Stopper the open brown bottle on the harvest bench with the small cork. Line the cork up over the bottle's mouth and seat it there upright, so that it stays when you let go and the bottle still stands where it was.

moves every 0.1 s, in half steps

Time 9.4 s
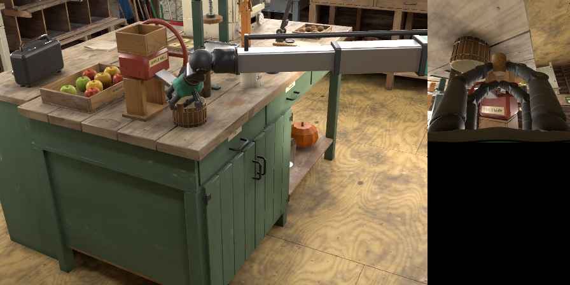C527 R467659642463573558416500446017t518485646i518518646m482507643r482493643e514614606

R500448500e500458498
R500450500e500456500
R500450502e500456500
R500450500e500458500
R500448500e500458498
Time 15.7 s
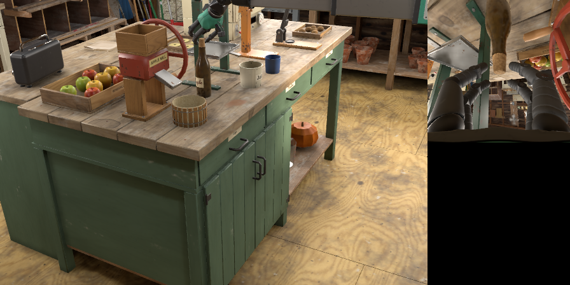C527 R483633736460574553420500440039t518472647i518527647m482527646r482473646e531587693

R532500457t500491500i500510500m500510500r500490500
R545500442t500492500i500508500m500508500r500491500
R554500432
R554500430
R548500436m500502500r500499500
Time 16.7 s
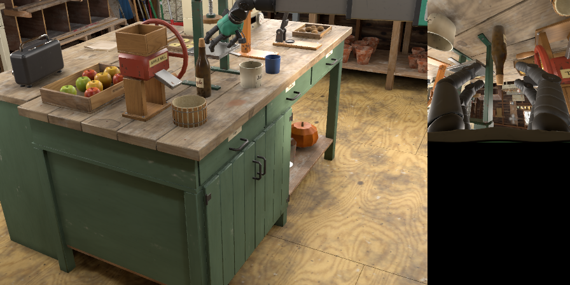C527 R501633712460574553420500440060t518462647i518538647m482538647r482462646e549587671

hold
hold
hold
hold
hold
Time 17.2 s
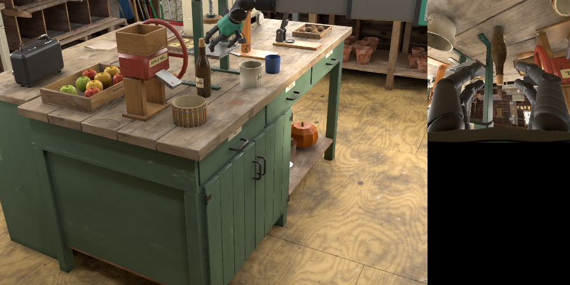C527 R501633712460574553420500440060t518462647i518538647m482538647r482462646e549587671

done
